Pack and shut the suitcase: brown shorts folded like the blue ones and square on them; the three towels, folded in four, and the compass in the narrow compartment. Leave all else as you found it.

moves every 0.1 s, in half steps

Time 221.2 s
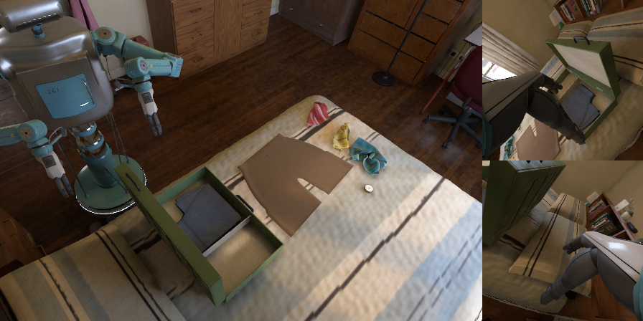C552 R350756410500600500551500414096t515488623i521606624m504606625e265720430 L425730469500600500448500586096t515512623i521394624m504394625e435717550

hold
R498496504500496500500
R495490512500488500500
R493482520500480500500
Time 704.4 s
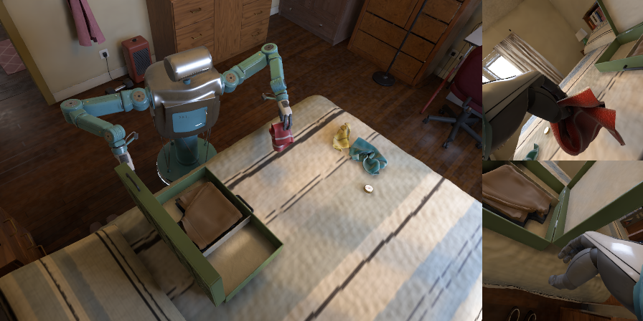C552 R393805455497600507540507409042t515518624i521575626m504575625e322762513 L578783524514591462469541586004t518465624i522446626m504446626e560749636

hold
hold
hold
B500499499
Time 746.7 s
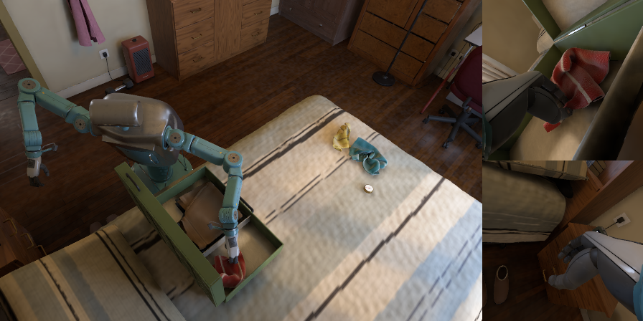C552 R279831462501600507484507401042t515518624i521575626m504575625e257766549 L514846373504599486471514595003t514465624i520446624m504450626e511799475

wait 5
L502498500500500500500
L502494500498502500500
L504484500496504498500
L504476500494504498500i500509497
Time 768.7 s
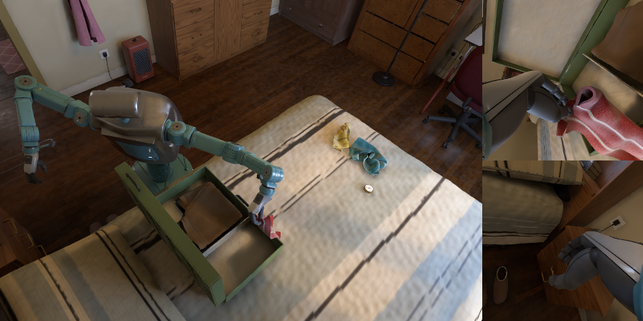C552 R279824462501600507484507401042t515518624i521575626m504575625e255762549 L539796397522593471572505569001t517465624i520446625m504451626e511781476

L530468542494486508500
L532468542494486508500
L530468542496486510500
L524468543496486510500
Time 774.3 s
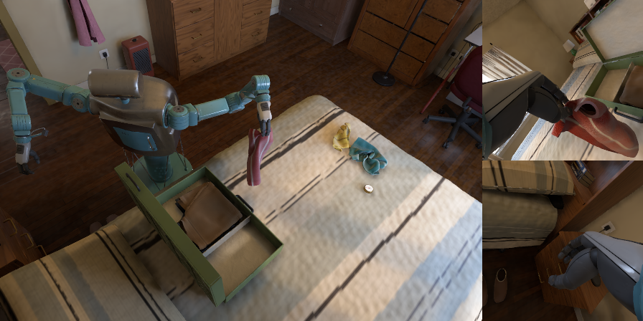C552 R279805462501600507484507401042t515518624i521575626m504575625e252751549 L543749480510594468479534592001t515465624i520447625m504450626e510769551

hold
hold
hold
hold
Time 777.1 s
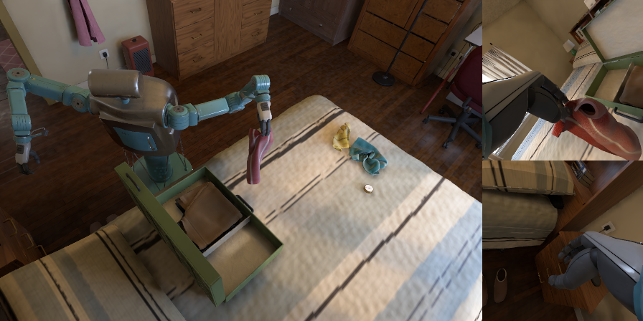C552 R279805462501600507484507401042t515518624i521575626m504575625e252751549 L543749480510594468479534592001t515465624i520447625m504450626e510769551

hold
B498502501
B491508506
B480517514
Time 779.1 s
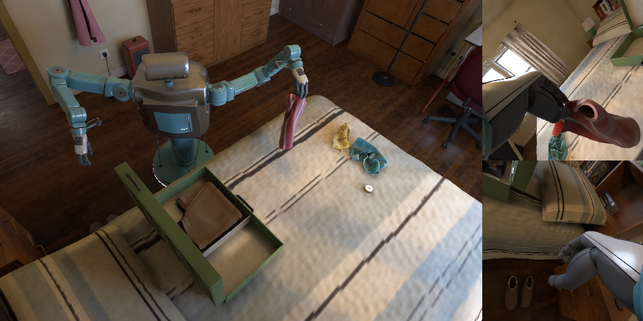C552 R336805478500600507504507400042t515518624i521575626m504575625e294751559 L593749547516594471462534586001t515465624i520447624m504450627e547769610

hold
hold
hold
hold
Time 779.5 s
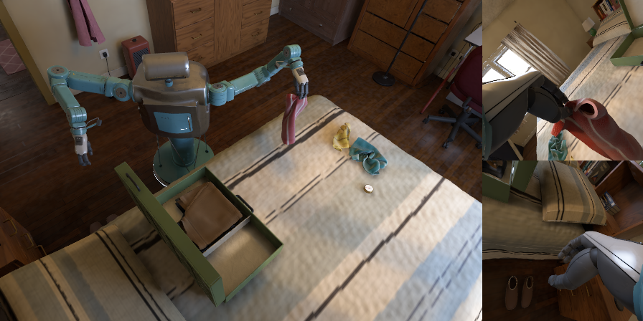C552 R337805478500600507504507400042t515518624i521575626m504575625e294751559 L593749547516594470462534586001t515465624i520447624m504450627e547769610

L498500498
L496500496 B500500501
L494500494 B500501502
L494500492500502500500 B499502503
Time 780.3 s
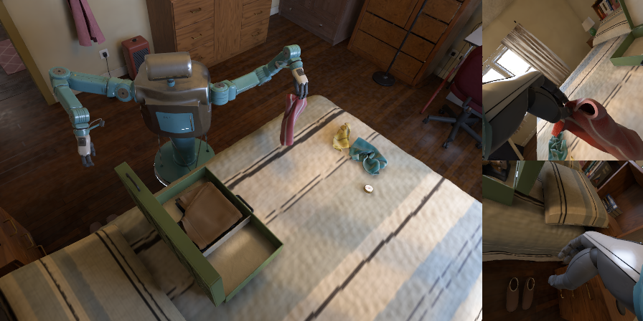C552 R340805477500600507505507400042t515518624i521575626m504575625e296751557 L592749546517594471462534586001t515465624i520447624m504450627e549769612

L483498479 B498506508
L479498473500504500500 B497507509
L477500471500504500500 B497507510
L475500471498504502500 B497508510
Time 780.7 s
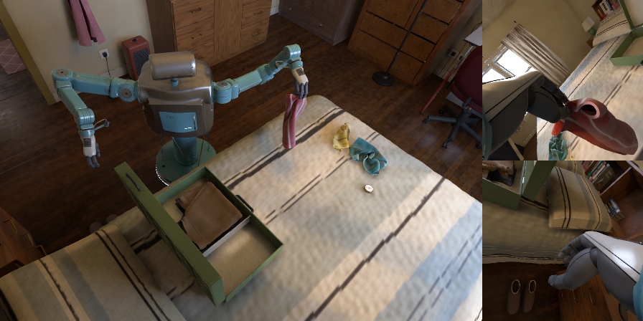C552 R347805476500600507508507401042t515518624i521575626m504575625e300751555 L592749547517594471462534586001t515465624i520447624m504450627e552769615

L474500467498504502500 B497509511
L474500463500506500500 B496509512
L470500460500506500500 B496510513
L466500458500506500500 B496510514
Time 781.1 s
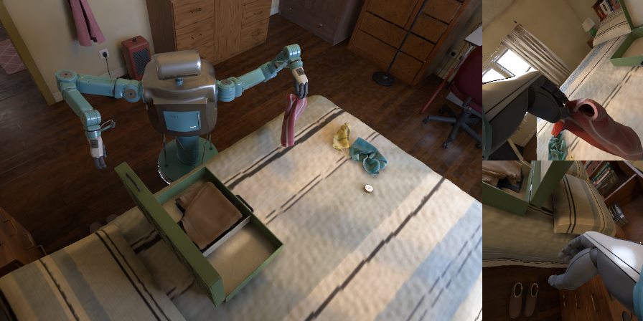C552 R356805474499600507512507401042t515518624i521575626m504575625e306751552 L592749546517594470462534586001t515465624i520447624m504450627e557768620

L468502456500506500500 B496511515
L466500456500508500500 B495511516
L462498454500508500500 B495512516
L460500452500506502500 B495513517
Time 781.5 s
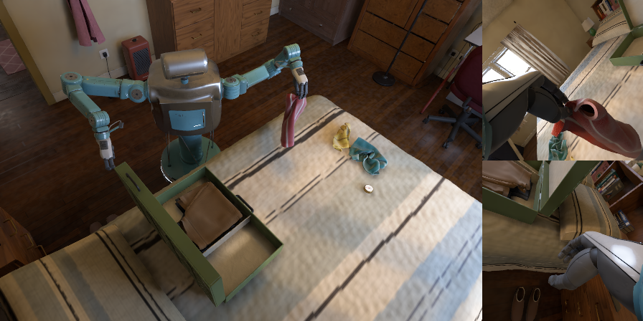C552 R366805473499600507516507402042t515518624i521575626m504575625e313751548 L592749547517594471462534586001t515465624i520447624m504450627e563767625

L461500448498506502500 B495513517
L461500448498508500500 B495513518
L457498446500508500500e526492467 B495514518
L457500444500508500500e526490465 B494514519
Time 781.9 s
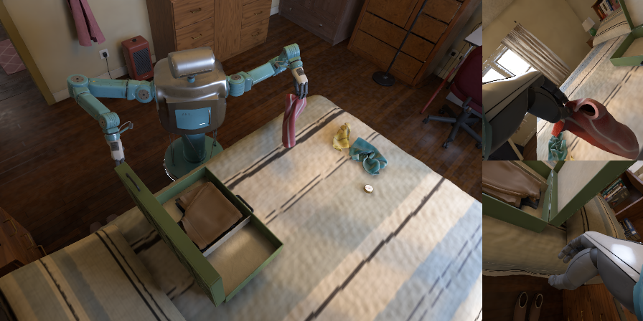C552 R378805473499600507522507403042t515518624i521575626m504575625e322751544 L592749547517594471461534586001t515465624i520447624m504450627e571764630

L457500444500508500500 B494514519
L455498444500508500500 B494515520
L453500440500510500500 B494515520
L455502440498510500500 B494515521
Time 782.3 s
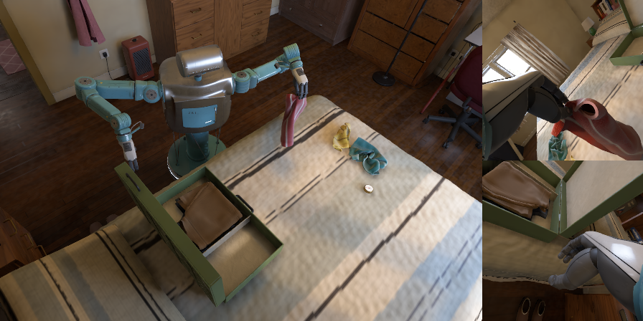C552 R394805473498600507528507404042t515518624i521575626m504575625e331751541 L592749546517594471462533586001t515465624i520447624m504450626e581761634

L451500440498508500500 B494516521
L451500440500508502500 B494516521
L453502438500510502500 B493516521
L451500438500510500500 B493516521
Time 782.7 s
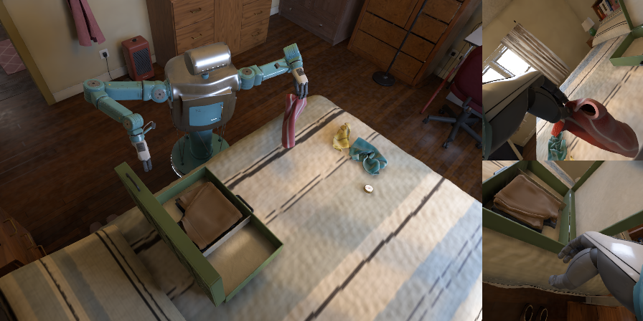C552 R409805474498600507534507406042t515518624i521575626m504575625e342751538 L592749547516594471462533586001t515465624i520447624m504450626e593759634

L449498437500508500500 B494516521
L451500436500508500500 B494516522
L451502436500510500500 B493516522
L451500440498510500500 B493516521
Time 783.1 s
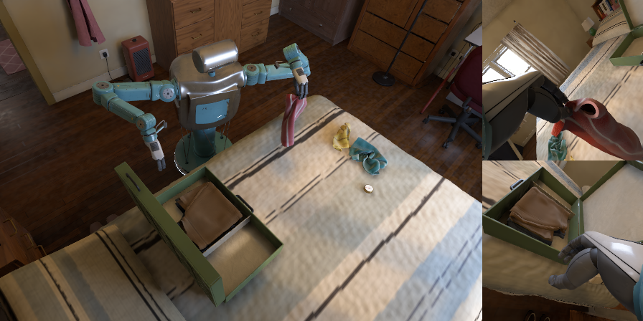C552 R424805476497600507541507409042t515518624i521575626m504575625e353751535 L592749547516594471462534586001t515465624i520447624m504450626e607762624

L451498440498508500500 B494516521
L451500438500508500500 B494516521
L451500438500508500500 B494516521
L451500440500508500500 B494515521
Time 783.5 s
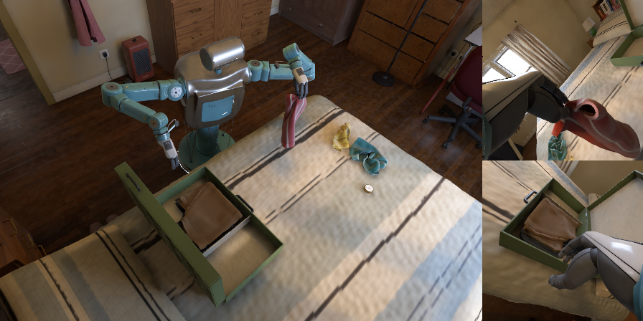C552 R439805479497600507546507412042t515518624i521575626m504575625e364751533 L592749547516594470461534586001t515465624i520447624m504450627e614762618

L453500440500510500500 B494515521
L453500440500510500500 B494515520
L455500444500508500500 B494515520
L455500444500508500500 B494515520
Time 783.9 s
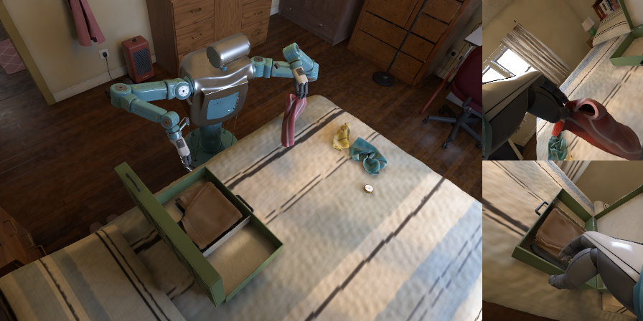C552 R453805483496600506552507415042t515518624i521575626m504575625e375751532 L592749547516594471461533586001t515465624i520447624m504450626e618760616

L457500444498508500500 B494514519
L459500446498508500500 B494514518
L459498448500508500500 B495513518
L460498450500506500500 B495513517
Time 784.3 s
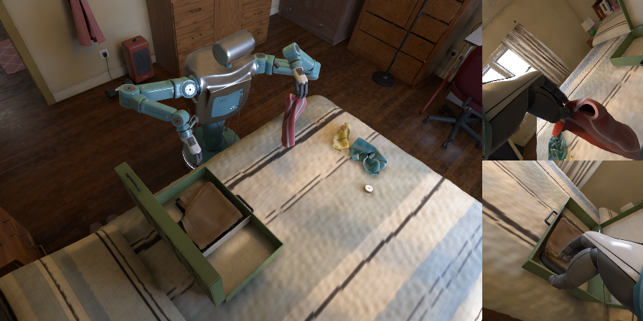C552 R465805487496600506556507418042t515518624i521575626m504575625e384751532 L592749547516594471462533586001t515465624i520447624m504450626e619758616

L462500450500506500500 B495512517
L462500454498506500500e484490461 B495512516
L464500456498508500500 B495512516
L466500458 B496511515
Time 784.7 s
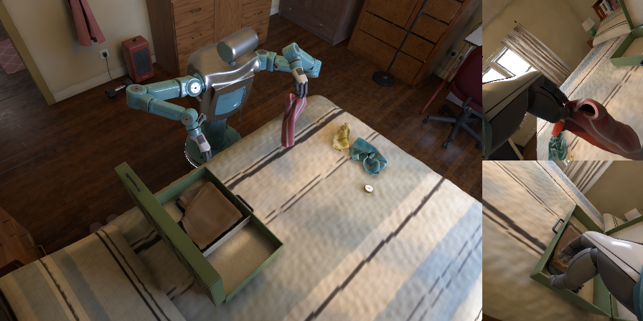C552 R476805491496600506561507421042t515518624i521575626m504575625e393751532 L592749547516594471462534586001t515465624i520447624m504450626e620756619

L468500458500506500500 B496510514
L470500458500506500500 B496510513
L472500465498506500500 B496510512
L476500469498504500500 B497509511
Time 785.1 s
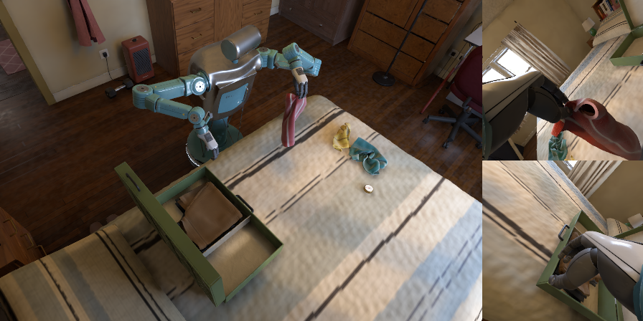C552 R484805495495600506564507423042t515518624i521575626m504575625e400751533 L592749547516594470462534586001t515465624i520447624m504450626e620755620

L476500469500504500500 B497508511
L477500471500504500500 B497507510
L479500475500504500500 B497506509
L481500477 B498506508
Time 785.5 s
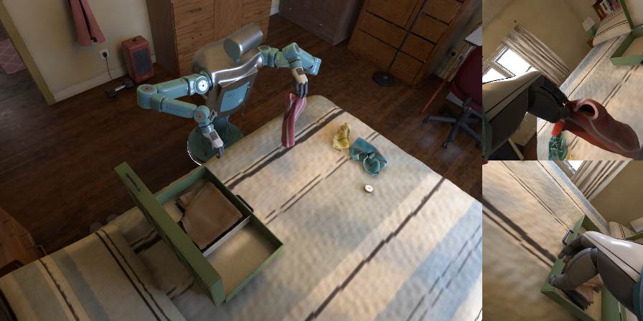C552 R489805497495600506566507425042t515518624i521575626m504575625e405751533 L592749547517594471461534586001t515465624i520447624m504450626e619754622

L483500477498502500500 B498505507
L487500481498502500500 B498505506
L489500485500504500500 B498504505
L493500490 B499503504
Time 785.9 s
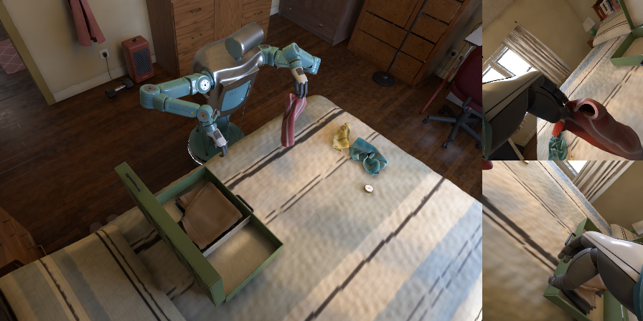C552 R493805499495600506567507426042t515518624i521575626m504575625e408751534 L592749547517594470462534586001t515465624i520447624m504450626e619754623

L494500492 B500502503
L494500494
L496500496 B499501501
hold
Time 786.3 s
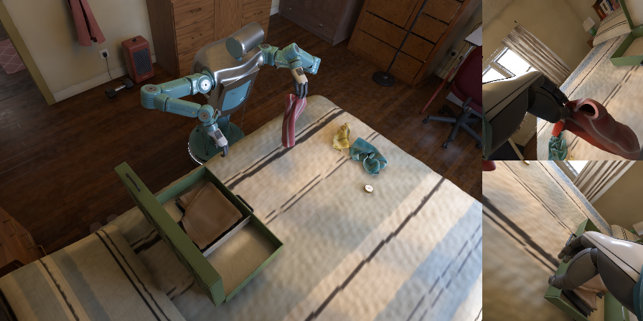C552 R495805500495600506567507427042t515518624i521575626m504575625e409751534 L592749547517594471461534586001t515465624i520447624m504450626e619754623

hold
hold
hold
hold
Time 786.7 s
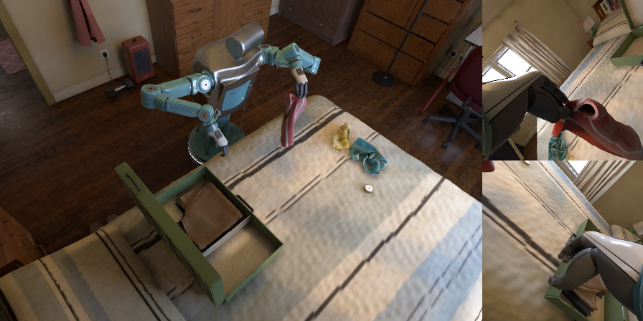C552 R495805500495600506567507427042t515518624i521575626m504575625e409751534 L592749547517594470461534586001t515465624i520447624m504450626e619754624

hold
hold
hold
hold
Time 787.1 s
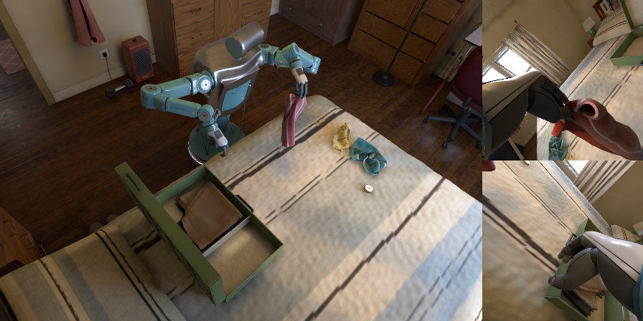C552 R495805500495600505567507427042t515518624i521575626m504575625e409751534 L592749547517594470461534586001t515465624i520447624m504450626e619754624

hold
hold
hold
hold
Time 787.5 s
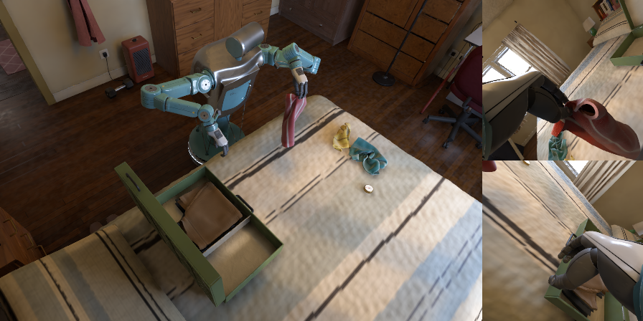C552 R495805500495600506567507427042t515518624i521575626m504575625e409751534 L592749547517594470461534586001t515465624i520447624m504450626e619754624

hold
hold
hold
R502500500t500501500i500499500m500499500
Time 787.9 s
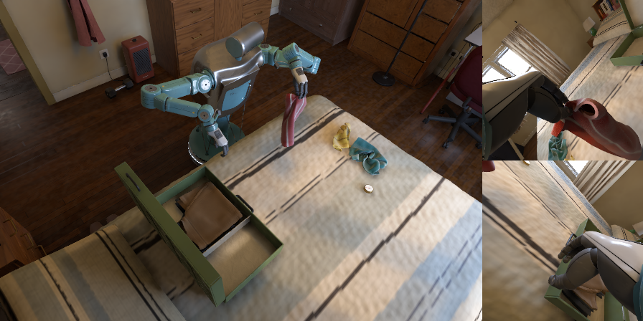C552 R495805500495600505567507427042t515518624i521575626m504575625e409751534 L592749547517594470461534586001t515465624i520447624m504450626e619754624

R510504506498498498500 L496504500500498500500
R519510513498494496500 L492510500500494500500
R529516519496490496500 L488516499500490500500
R539520522496488494500 L488520501498488500500e498496498
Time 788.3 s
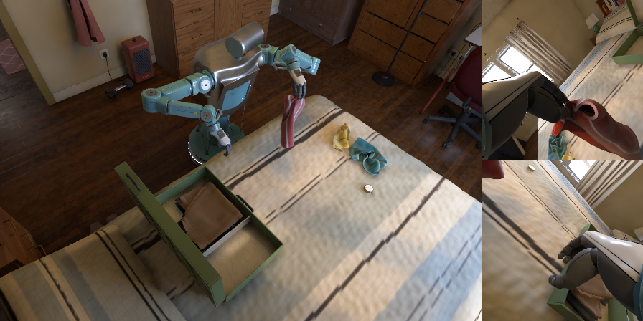C552 R499808503498600503571504430040t515519624i521574626m504574625e410756532 L590751547518594471457534584001t515465624i520447624m504450627e618754622

R543520524496488494500 L486522501500488500500e498488500
R543520526494488494500 L486520501500488502500e496488498
R541520526494488492500 L484520499500488502500e492486494
R541520526494488492500 L486522499500486500500e494490494
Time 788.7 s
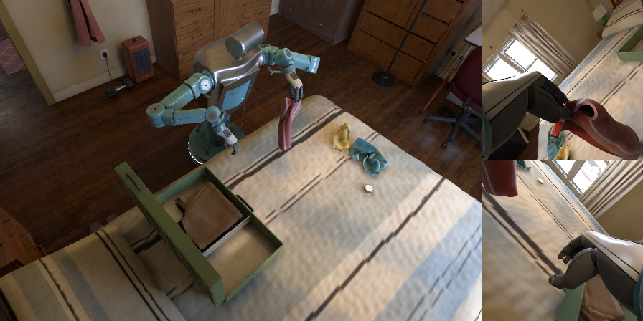C552 R508811508502600500577498436040t515519624i521574626m504574625e415775527 L588755547520594472450534580001t515465624i520447624m504450627e617752622

R543520524494488494500 L486522501500486500500e492490492
R543522526494488494500 L486522501500488500500e490488492
R543520526496488494500 L486520499500488502500e490486492
R543520526496488492500 L484520499498488502500e489488489
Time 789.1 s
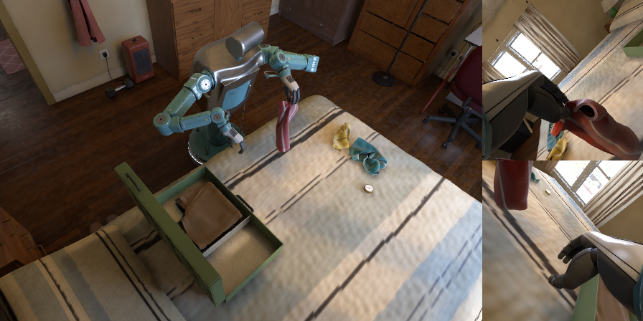C552 R518816514508600497582492444040t515519624i521574626m504574625e423788525 L585761548522594474442534574001t515465624i520447624m504450627e615749620

R543520526494488492500 L484522499498486500500e489490487
R541520526494488494500 L486522501500486500500e487492485
R541520526494488494500 L486522501500488500500e489492487
R541522524496488494500 L486520499500488500500e487488487
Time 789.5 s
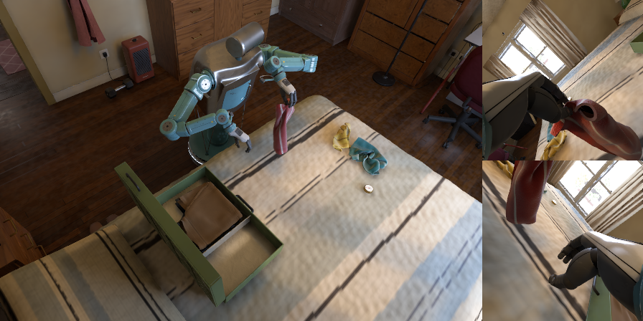C552 R527821519513599494586485452040t515519624i521574626m504574625e430798524 L582765548524594475435535568001t514465624i520447624m504450627e612747617

R541522526496488492500 L486520501500488500500e487490487
R541520524494488492500 L486520501500488502500i500510496e483490485
R535516522494490494500 L488518499500490502500e488488491
R525512515496492496500 L492514500500492500500e488490491
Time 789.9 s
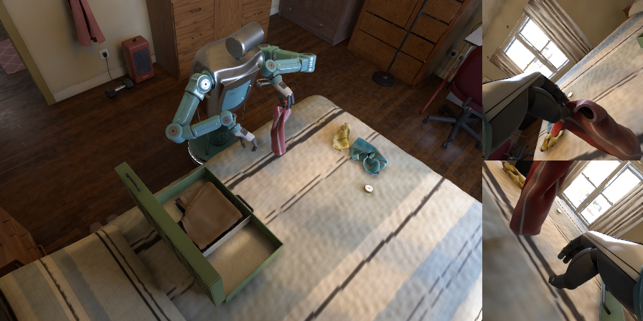C552 R534824523518598492589480459040t515519624i521574626m504574625e436805525 L579769548525594477430534563001t514465624i521447624m504450627e609745615

R514506507 L494508500t503481493e494494496
R504502502 L498502500500498500500
hold
hold
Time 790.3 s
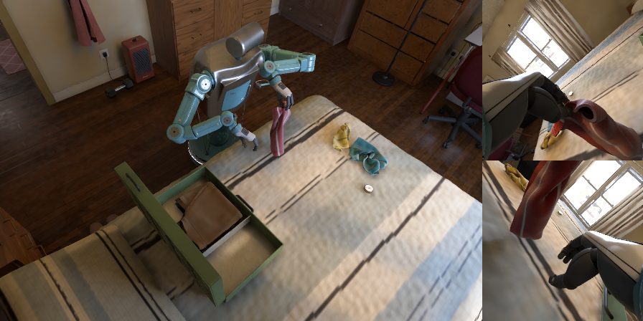C552 R536825524519598491589479460040t515519624i521574626m504574625e437807526 L579770548526594478429534561001t514465624i521447624m504450627e608744614

hold
hold
hold
hold
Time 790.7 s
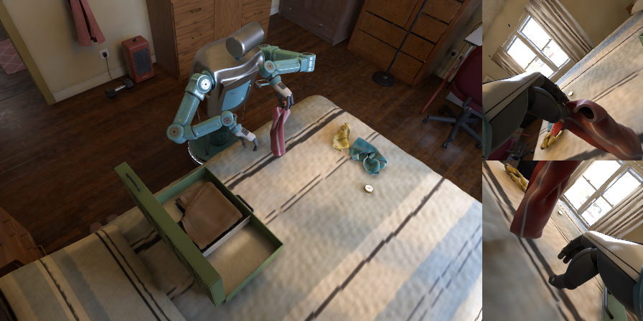C552 R536825524519598491589479460040t515519624i521574626m504574625e437807526 L579770548526594478429534562001t514465624i521447624m504450627e608744614

hold
hold
hold
hold
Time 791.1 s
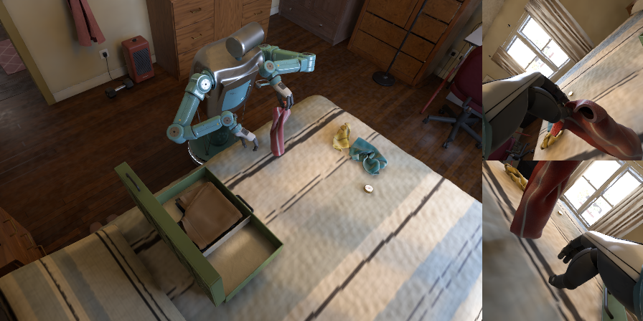C552 R536825524519598491589479460040t515519624i521574626m504574625e437807526 L579770548526594478429534562001t514465624i521447624m504450627e608744614

hold
hold
L504506494500496500500e496496498
L509512486500492500500e496494498
L513518479500488500500e486484493
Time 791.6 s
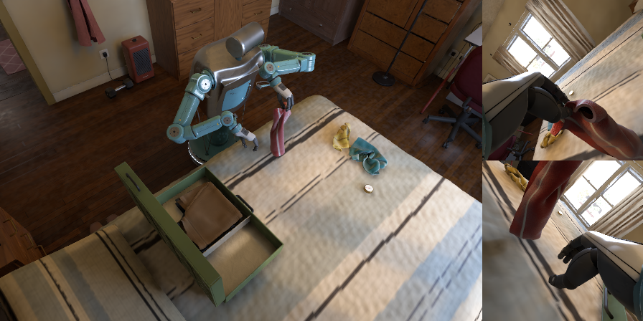C552 R536825524519598491589479460040t515519624i521574626m504574625e437807526 L579771547526594478428534560001t514465624i521447624m504450627e608743614

L515522473500486500500e484484491
L517526471500486502500e482482491
L517526471500486502500e481484489
L515526473498490500500e484488491
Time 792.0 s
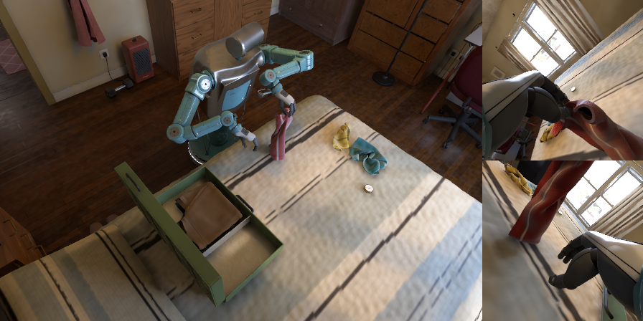C552 R536825524519598491589479460040t515519624i521574626m504574625e437806526 L583777541528594482421533552001t514465624i521448624m504450627e604740612

L515526473498494500500e491502490
L515526473e495510490
L515528473500498500500
L515526473500496500500
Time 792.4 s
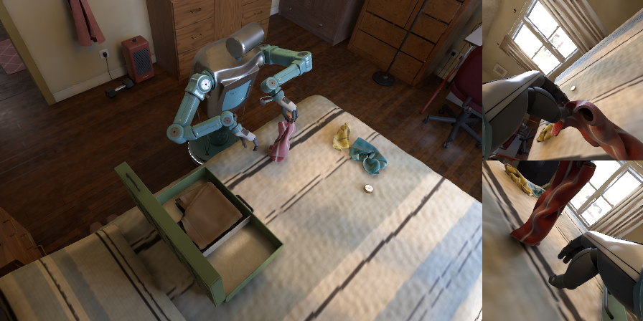C552 R536825524519598491589479460040t515519624i521574626m504574625e437807526 L586781535529594482420534549001t514465624i521448624m504450627e602741609

L513528473500496500500
L515530473500496500500
L515528473
L515526473498498500500
